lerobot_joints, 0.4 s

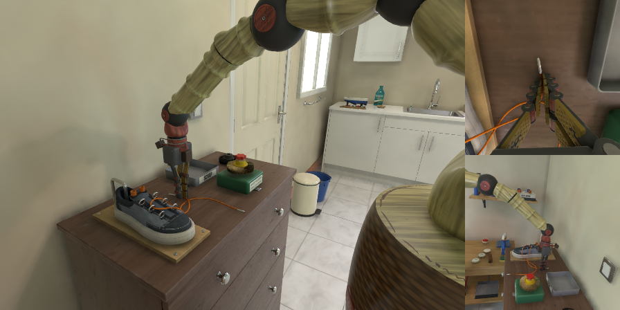R joints 28 45 42 41 0 51 170, 681 -348 18, 0 0 -100, -31 -95 0, 3. Torso joints 418. Base. Camera 354 389 440, 18 -92 -33, -98 -20 1
{"j1.pos": 28.2, "j2.pos": 45.3, "j3.pos": 42.3, "j4.pos": 41.0, "j5.pos": -0.1, "j6.pos": 51.2, "j7.pos": 169.6, "grip.pos": 2, "t1.pos": 418.1, "forward.pos": 0.0, "left.pos": 0.0, "turn_left.pos": 0.0}

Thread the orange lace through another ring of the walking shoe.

{"j1.pos": 28.3, "j2.pos": 43.3, "j3.pos": 42.9, "j4.pos": 42.5, "j5.pos": -0.1, "j6.pos": 51.5, "j7.pos": 169.4, "grip.pos": 0, "t1.pos": 417.9, "forward.pos": -0.2, "left.pos": 0.0, "turn_left.pos": 0.0}
